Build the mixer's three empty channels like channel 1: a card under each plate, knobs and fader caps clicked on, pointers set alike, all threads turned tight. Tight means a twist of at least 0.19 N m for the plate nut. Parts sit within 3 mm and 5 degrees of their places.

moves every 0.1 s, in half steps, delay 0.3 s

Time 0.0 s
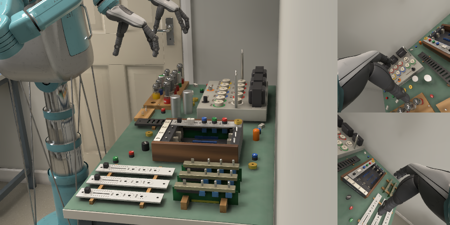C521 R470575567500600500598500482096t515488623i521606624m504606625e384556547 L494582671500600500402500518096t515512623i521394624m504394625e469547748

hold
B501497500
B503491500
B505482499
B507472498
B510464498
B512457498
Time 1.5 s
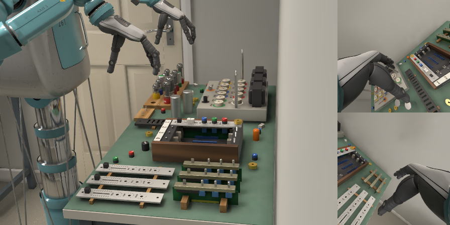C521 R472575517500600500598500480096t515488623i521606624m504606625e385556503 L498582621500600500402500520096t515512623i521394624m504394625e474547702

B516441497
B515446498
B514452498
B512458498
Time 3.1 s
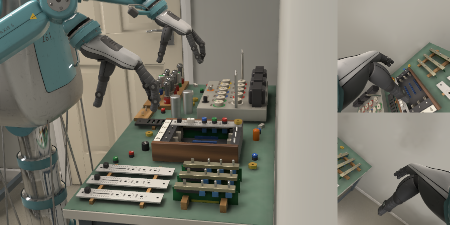C521 R474576458500600500598500478096t515488623i521606624m504606625e386556442 L502582562500600500402500522096t515512623i521394624m504394625e479547640

R502542499e499536498 L502542499e496574491
R502550499e497540497 L502552499e496580491
R500554500e497540497 L500554500e496578491
R499548498e498538496 L500546500e499568492
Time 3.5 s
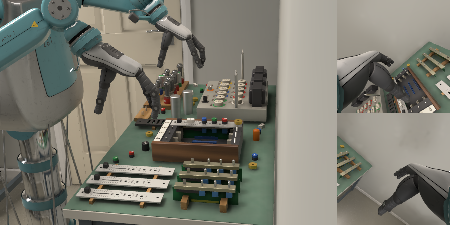C521 R474580458500600500598500478096t515488623i521606624m504606625e386559442 L502586562500600500402500522096t515512623i521394624m504394625e478554639

R499540498e500536496 L500540500e501560491
R500540500e500536496 L500542500e501560491
R500542500e500536496 L500542500e501560491
R500542500e500536496 L500542500e502560490
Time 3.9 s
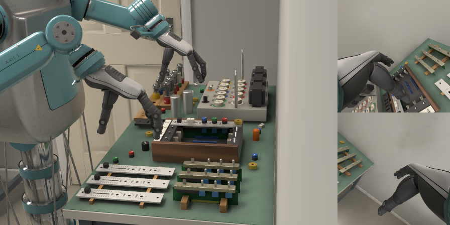C521 R474591458500600500598500478096t515488623i521606624m504606625e386568441 L502597562500600500402500522096t515512623i521394624m504394625e478570637

R500544500e500538496 L500542500e502562490
R500544500e500538496 L500544500e502564488
R500542500e500534496 L500544500e502564488
R500542500e500532494 L500542500e499566487
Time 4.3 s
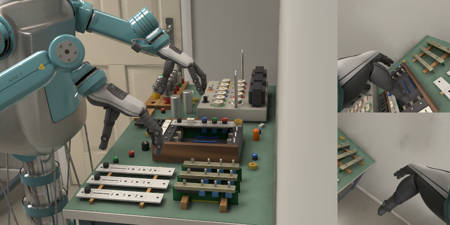C521 R474600458500600500598500478096t515488623i521606624m504606625e385576440 L502606562500600500402500522096t515512623i521394624m504394625e478583636

R500538500e500530494 L499538498e500566485
R498530501e501528493 L500530500e503562481
R498516501e500516494 L498518501e499548481
Le495526487
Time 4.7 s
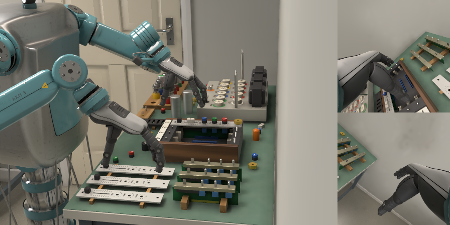C521 R474609458500600500598500478096t515488623i521606624m504606625e385584439 L502615562500600500402500522096t515512623i521394624m504394625e478597634

hold
hold
hold
hold
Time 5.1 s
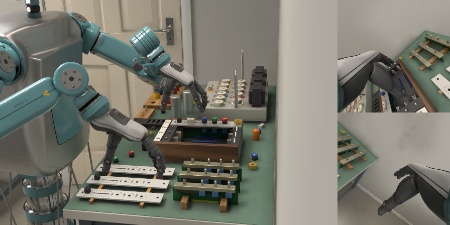C521 R474612458500600500598500478096t515488623i521606624m504606625e385587438 L502618562500600500402500522096t515512623i521394624m504394625e478607630

hold
Li501500500
Lm501500500
Li502500500m502500500
hold
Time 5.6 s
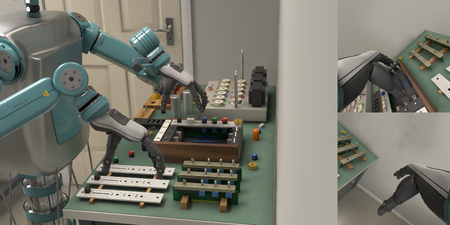C521 R474612458500600500598500478096t515488623i521606624m504606625e385587438 L502618562500600500402500522096t515512623i521394624m504394625e477608630

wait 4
L505506491500512500500t500496501i501507501m500504500
L511512480500528500500t500491501i501513501m500510500
L517518469500544500500t500489501i500514501m500512500
L521522461500556500500t500487500i500512500m500512500
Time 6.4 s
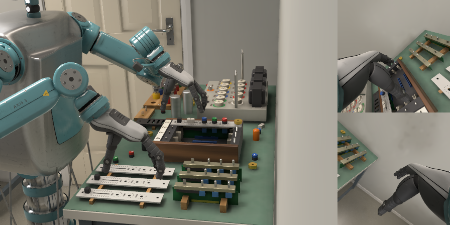C521 R474612458500600500598500478096t515488623i521606624m504606625e385587438 L502619562500600500403500523096t515512623i523395624m506394625e477608630

L524526458500564500500t500488500i500511500m500512500
L526528454498568501500t500488500i500511500m500512500
L528528452498568501500t500487500i500511500m500512500
L526528452498568501500t500488500i500512500m500512500
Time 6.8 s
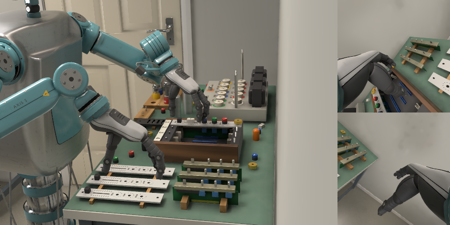C521 R474612458500600500598500478096t515488623i521606624m504606625e385587438 L505623555500600501416499555073t515498624i524412626m506408625e478607632

L526528452497568499500t500490500i500505500m500512500
L526528452497568499500t500492500i500506500m500505500
L524528453499568498500t500498500i500503500m500505500
L523530456500566500500t500497500
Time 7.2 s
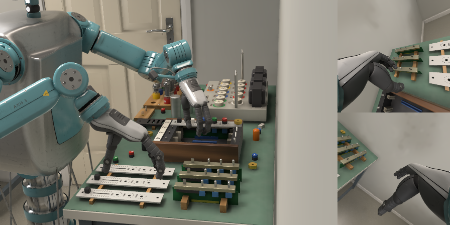C521 R474612458500600500598500478096t515488623i521606624m504606625e385587438 L511629545499600501453499588044t515483624i524426626m506423625e479605631

L520530464500558500500t500492499i499505499m500506499
L517528473499548498500t500499500i500500499m501501500
L511526485499532498500t499500500i500499500
L506524493499520498500t500502500
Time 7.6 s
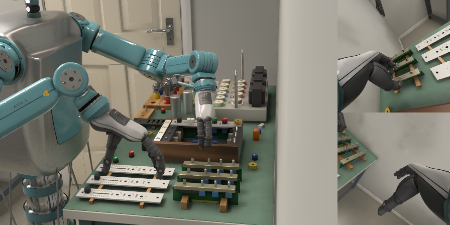C521 R474612458500600500598500478096t515488623i521606624m504606625e385587438 L516635535499600501500499600034t515478624i524430626m506430625e481600619

L503516497t500501500m500499500
hold
L500500500500500500500
hold
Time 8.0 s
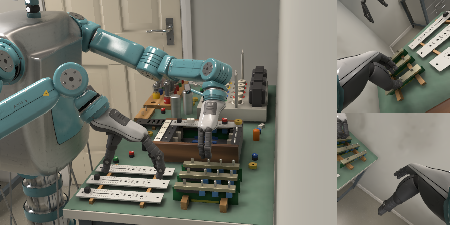C521 R474612458500600500598500478096t515488623i521606624m504606625e385587438 L518640532500600500522500598031t515476624i524429625m507430625e480596608

hold
L500512500
L498524501
L498532501
L501532502
L501528502
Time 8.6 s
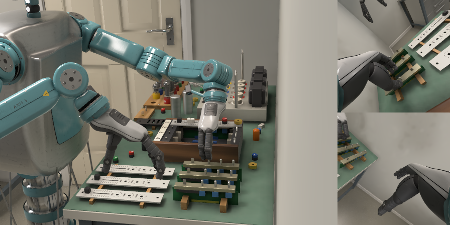C521 R474612458500600500598500478096t515488623i521606624m504606625e385587438 L518641532500600500522500598032t515476624i524429625m507430625e480597608

L500522500
L500512500
L500504500
hold
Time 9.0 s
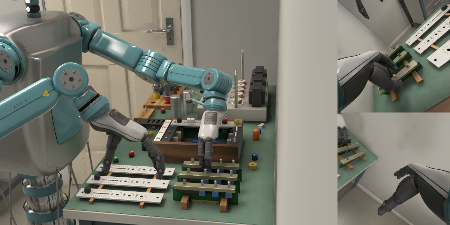C521 R474612458500600500598500478096t515488623i521606624m504606625e385587438 L517648532500600500522500598032t515476624i524429625m507430625e479599607

hold
Lt500495500i500505500m500505500
hold
Li500505500m500505500
Lt500496500i500505500m500505500
Lt500496500i500505500m500505500
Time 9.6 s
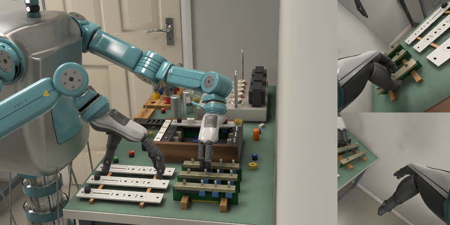C521 R474612458500600500598500478096t515488623i521606624m504606625e385587438 L517649532500600500522500598030t515476624i524430625m507431625e478599607

Li500505500m500505500
Lt500501500i500506500m500501500
Lt500496499i500502499m500502499
Lt501487496i499504498m499505497
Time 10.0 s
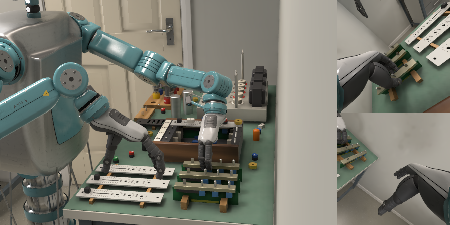C521 R474612458500600500598500478096t515488623i521606624m504606625e385587438 L517649532500600500522500598018t515470624i524437626m507437625e478599607

Lt502479494i498507497m499508497
Lt502480493i498508497m499508496
Lt502481494i499509497m500509496
Li499510497
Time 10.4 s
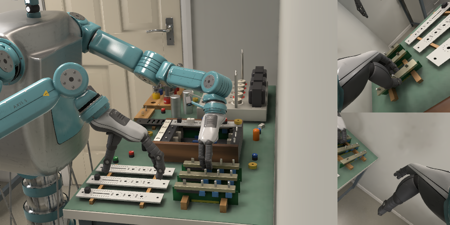C521 R474612458500600500598500478096t515488623i521606624m504606625e385587438 L517649532500600500522500598016t515470624i524439625m507439625e478599607

hold
hold
L500480500
L501460502
L501436508
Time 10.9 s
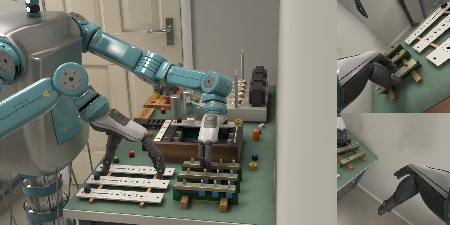C521 R474612458500600500598500478096t515488623i521606624m504606625e385587438 L517649532500600500522500598015t515469624i524439625m507439625e478599607

L500422520501500502500
L499422544502500504500
L500432567502500504500
L499450587500500504500e513496579
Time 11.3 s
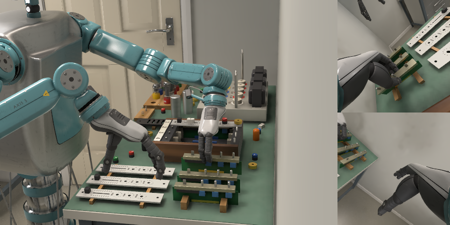C521 R474612458500600500598500478096t515488623i521606624m504606625e385587438 L518642532500600500522500598015t515469624i524439625m507439625e480597609

L499466596500500504500e508500586
L499478600502500506500
L499484600502500506500
L499488600
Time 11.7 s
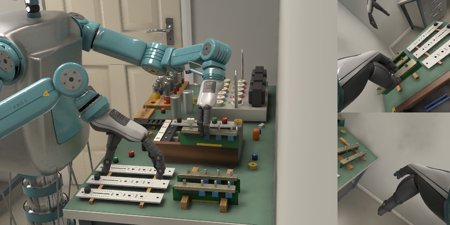C521 R474612458500600500598500478096t515488623i521606624m504606625e385587438 L518627546498600501522500598015t515469624i524439625m507439625e483595621

L499492600500500504500
L500500598
L500512589502500504500
L500530563502500504500
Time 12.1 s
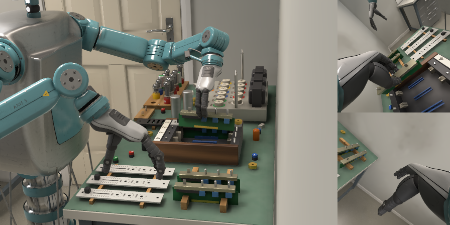C521 R474612458500600500598500478096t515488623i521606624m504606625e385587438 L517623567495600501522500598015t515469624i524439625m507439625e482596639

L499546535502502504500
L499546513
L500534504
L500518500
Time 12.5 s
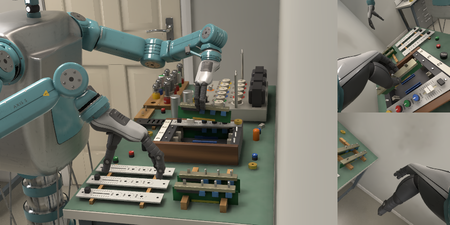C521 R474612458500600500598500478096t515488623i521606624m504606625e385587438 L517626585493600501521500598015t515469624i524439625m507439625e478598652

hold
hold
L500500500
hold
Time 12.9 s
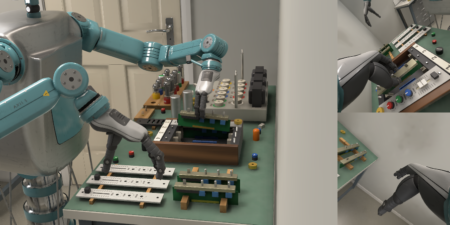C521 R474612458500600500598500478096t515488623i521606624m504606625e385587438 L517634587492600502522500598015t515469624i524439625m507439625e477601653

L500504500497498499500
L498508501
L498510501497498499500
L500512500
L500514500
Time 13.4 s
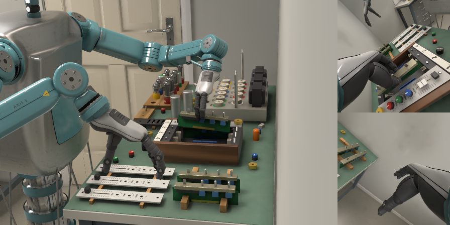C521 R474612458500600500598500478096t515488623i521606624m504606625e385587438 L517634587492600501522500598015t515469624i524439625m507439625e476602653

L500516500
L500514500
L502510499
L504506498
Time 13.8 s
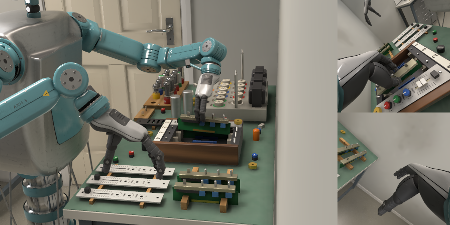C521 R474612458500600500598500478096t515488623i521606624m504606625e385587438 L517637587493600500521502598015t515469624i524439625m507439625e475603654

L506502498
L504502498498500496500
L500506500499500492500
L496508502498500490500
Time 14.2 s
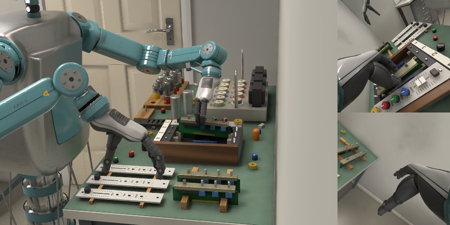C521 R474612458500600500598500478096t515488623i521606624m504606625e385587438 L517639587493600500521502598015t515469624i524439625m507439625e475604653

L494508502498500490500
L496510502
L496510502498500496500
L498510501
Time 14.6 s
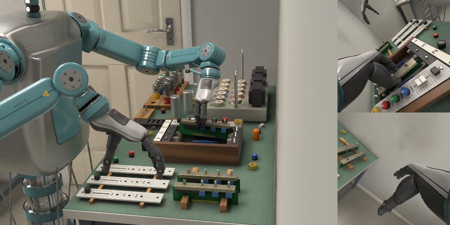C521 R474612458500600500598500478096t515488623i521606624m504606625e385587438 L518640587497600499521501598015t516469624i524439625m507439625e474605654

L498510501
hold
hold
hold
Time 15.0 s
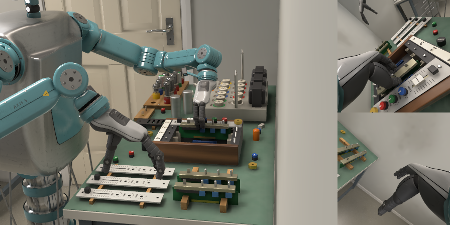C521 R474612458500600500598500478096t515488623i521606624m504606625e385587438 L517643587501600498521502598015t516469624i524439625m507439625e472606656

L500500500t501486496i499507498m499507498
Lt500495499i500503499m500502499
Lt500501500i500499500m500499500
Lt500501500
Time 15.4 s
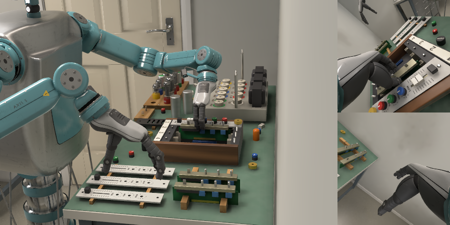C521 R474612458500600500598500478096t515488623i521606624m504606625e385587438 L517643587501600498521502598015t515469624i524439625m507439625e472607656

Lt500501500i500498500m500498500
Lt500502500i500498500m500498500
Lt500503500i500497500m500497500
hold
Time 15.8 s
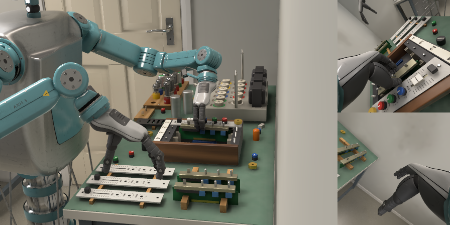C521 R474612458500600500598500478096t515488623i521606624m504606625e385587438 L517643587501600498521502598018t515471624i524437626m507437625e472607656

Lt500503500
hold
Lt501503500
Lt501503500
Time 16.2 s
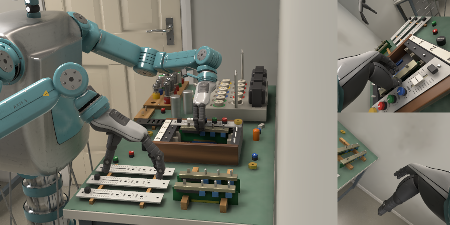C521 R474612458500600500598500478096t515488623i521606624m504606625e385587438 L517643587501600498521502598023t515472624i524435626m507434625e472607656

Lt501504500
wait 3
Lt500503501
Ri501500500m501500500
Ri502500500m502500500
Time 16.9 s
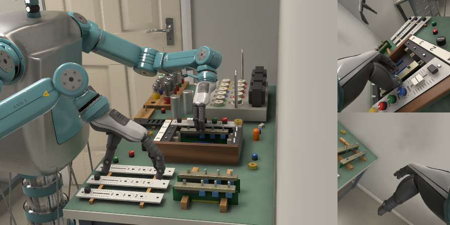C521 R474612458500600500598500478096t515488623i522605624m505606625e385587438 L517643587501600498521502598024t516473624i524434626m507434625e472607656

Ri502500500 Lt500504501
R500500500
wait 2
Lt499504501
R501500502500498500500t500502501i501494501m500497500 L498498501
R511506515500488500500t500508501i501489501m500492500 L498484501500498500500
R522512532500478500500t500512501i500486501m500488500 L502466504500494500500
R533520549500464500500t500513501i500488500m500488500 L502460514500476500500t500499500i500499500
R543526562500452500500i500489500m501488500 L500468530500456500500t500497500m500499500e478488552
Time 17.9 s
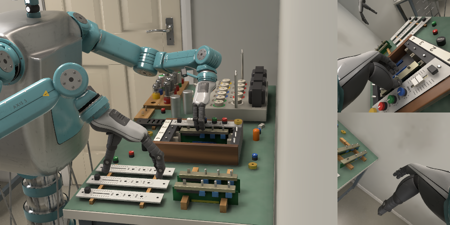C521 R474613459500600500598500480096t515489623i524602625m506605625e385587438 L516643587500600498521502598025t515475624i524434626m507434625e472607656

R549528575500446500500i500489500m501488500 L500476546501444502500
R553530580500442500500t500503498i500489500m500488500 L500480552501438502500m499499500
R555532579500440500500t500507499i500489500m500488500 L500484552501438502500
R555532579502440499500t500510500i500493500m500488500 L500486552500440500500
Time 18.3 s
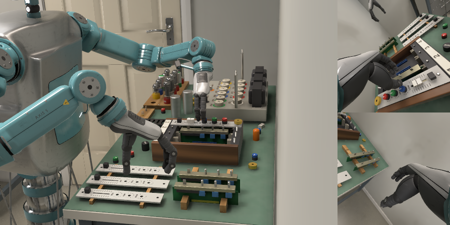C521 R482617470500600500600500509069t515503626i524586626m506589625e394595441 L517635592501600499498501600026t515475625i524433626m507434625e470604662

R553530580502440499500t500511500i500494500m500495500 L500488548500444500500
R553530580499440498500t500511500i500496500m500495500 L498490542501452502500
R555532579499440498500t500511500m500497500 L499492533501462502500
R554532577500442500500t501511498i499492498m500492498 L502494525501472502500
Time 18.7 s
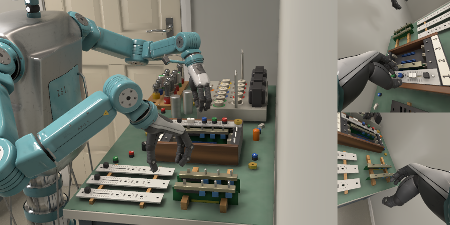C521 R493624487499600500586500551048t515511625i524574626m507574625e410603448 L517632603501600500455500589025t515474625i524433626m506433626e462602675

R551532576500442500500t500501500i500499500m500498500 L502498514500484500500
R549532571501446497500t500502500i500499500m500499500
R541532561501452497500t499499501i500504501m500502501
R533530547499462498500i500502500
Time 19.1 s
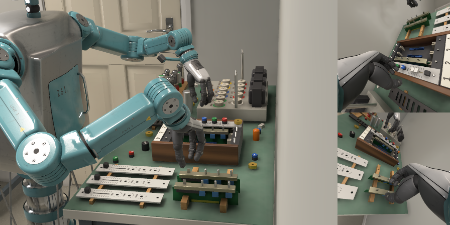C521 R505631504499600500556500583029t516524624i523567625m507568624e428605460 L517630610500600500434500575025t515474625i524433626m506433626e457599681

R520530528500474500500
R511526515500484500500
R504516505
hold
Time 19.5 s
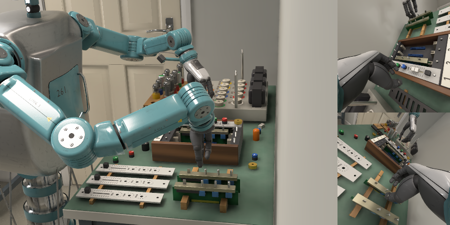C521 R513637516500600500526500596031t515523625i523570625m507570625e442603474 L517630610500600500433500574025t515474625i524433626m506433626e457599682

hold
hold
R500512500
R500526500
R500532500
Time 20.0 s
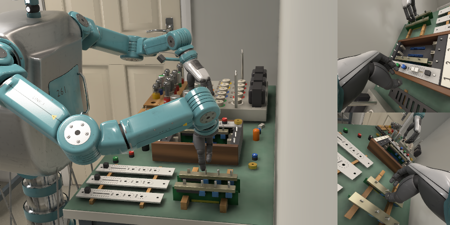C521 R514640517500600500522500598032t515523625i524570625m507570625e445603477 L517630610500600500433500574025t515474625i524433626m506433626e457599682

R500532500
R500528500
R500522500
R500512500
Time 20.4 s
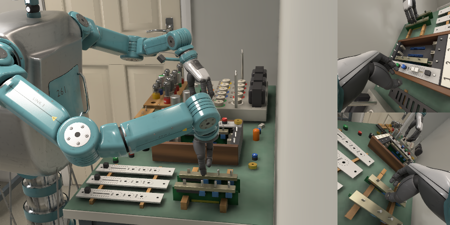C521 R514645517500600500522500598032t515523625i524570625m507570625e444605478 L517630610500600500433500574025t515474625i524433626m506433626e457599682

hold
hold
hold
Rt500506500i500496500m500495500
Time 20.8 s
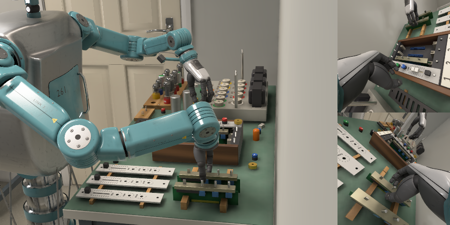C521 R514649517500600500522500598032t515523625i524570625m507570625e444606479 L517630610500600500433500574025t515474625i524433626m506433626e457599682

hold
Rt500506500i500496500m500495500
Rt500505500i500495500m500495500
Rt500505500m500495500
Rt500505500i500495500m500495500
Rt500500499i500497500m500500499
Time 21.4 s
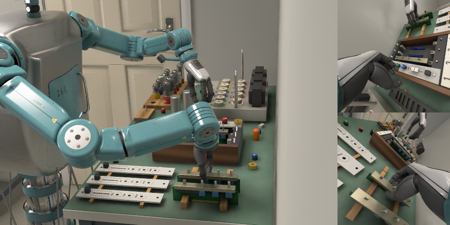C521 R514649517500600500522500598022t515529625i524566625m507565625e443606479 L517630610500600500433500574025t515474625i524433626m506433626e457599682

Rt501508497i500497499m500496498
Rt501516495i499494498m499492497
Rt502521493i499491497m499489496
hold
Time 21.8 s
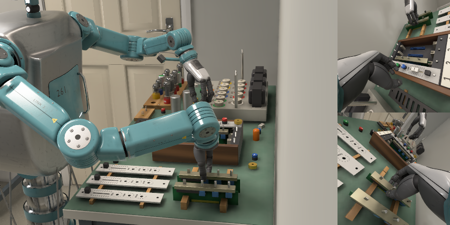C521 R514649517500600500522500598018t515530625i524563626m507563626e444606479 L517630610500600500433500574025t515474625i524433626m506433626e457599682

hold
R502480499i498491497
R500456500
R502428504
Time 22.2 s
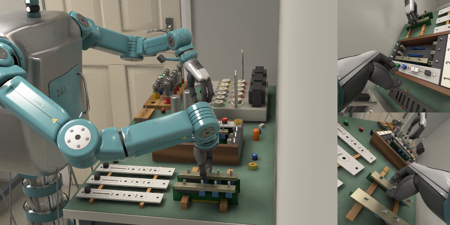C521 R514649517500600500522500598015t515533624i524562625m506562626e443606479 L517630610500600500433500574025t515474625i524433626m506433626e457599682

R501414513501500502500
R499420539502500504500
R500436567502500504500
R500462589500500504500
